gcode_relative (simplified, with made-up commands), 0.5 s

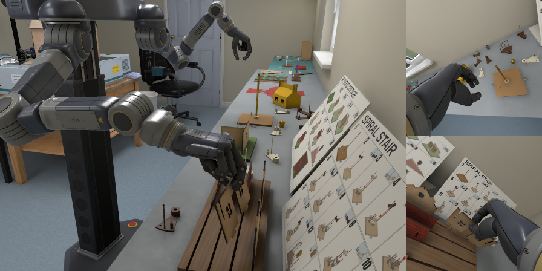R 646 -371 143, 45 9 -89, 87 17 46, 0, tips 16 40 123, 17 52 124, 6 51 124, -9 40 59, -20 38 54. L 359 520 281, 2 -1 -100, -87 -49 -1, 18, tips 15 -30 125, 23 -63 125, 6 -63 125, -10 -40 66, -21 -39 60. Base. Camera 817 -878 438, -40 85 -35, 91 42 0

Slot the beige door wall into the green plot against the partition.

T1 G91 G1 X-74.8 Y46.4 Z72.7 A1.7 B-9.3 C1.4 S0.0
T2 G91 G1 X0.0 Y0.0 Z0.0 A0.0 B0.0 C0.0 S17.7
